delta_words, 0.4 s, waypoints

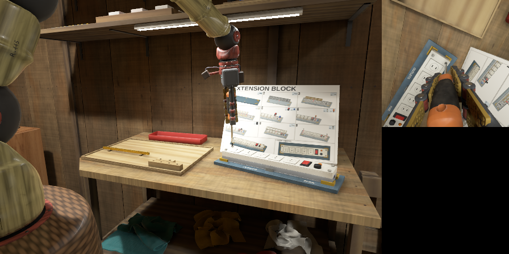R 143 171 907, 8 99 7, 3 -8 100, 27. Base. Camera 1130, 0 21 98, 100 2 0

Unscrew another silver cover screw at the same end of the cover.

R down 1 away 4 tipnear 4 ccw 54 tipright 4 close 27 B500500500
